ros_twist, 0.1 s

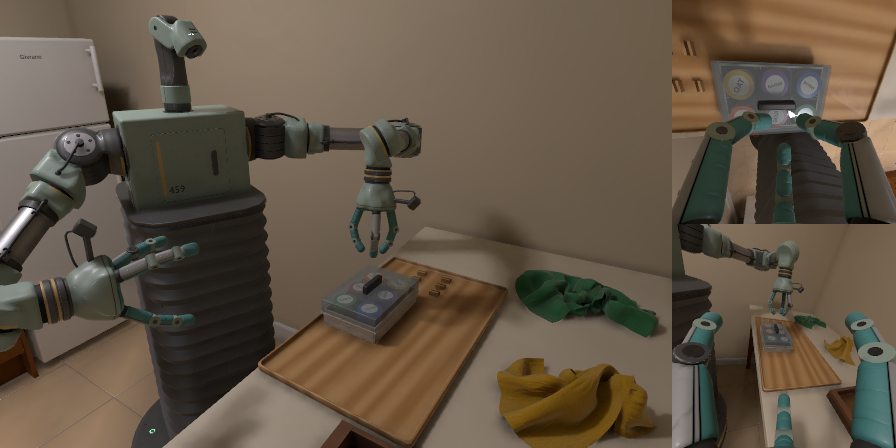R 472 -123 1065, -14 99 -7, 96 11 -27, 142, tips 0 -82 147, 71 41 147, -71 41 147. L 408 304 973, 12 -13 -98, 82 -55 17, 36, tips 0 25 146, 21 -12 147, -25 -15 147. Base. Camera 1115 -216 1384, -80 48 -37, 52 86 -1

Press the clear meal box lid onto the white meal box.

right_twist: {linear: {x: 0.000, y: 0.000, z: 0.000}, angular: {x: 0.00, y: 0.00, z: 0.00}}
right_gripper: {position: 0.142}
right_thumb: {thumb_x: 0.000, thumb_y: 0.000, thumb_z: 0.000}
right_index: {index_x: 0.000, index_y: 0.000, index_z: 0.000}
right_middle: {middle_x: 0.000, middle_y: 0.000, middle_z: 0.000}
left_twist: {linear: {x: -0.046, y: -0.015, z: 0.124}, angular: {x: 0.37, y: -0.22, z: 0.06}}
left_gripper: {position: 0.034}
left_thumb: {thumb_x: 0.000, thumb_y: 0.000, thumb_z: 0.000}
left_index: {index_x: 0.000, index_y: 0.000, index_z: 0.000}
left_middle: {middle_x: 0.000, middle_y: 0.000, middle_z: 0.000}
cmd_vel: {linear: {x: 0.000, y: 0.000}, angular: {z: 0.00}}
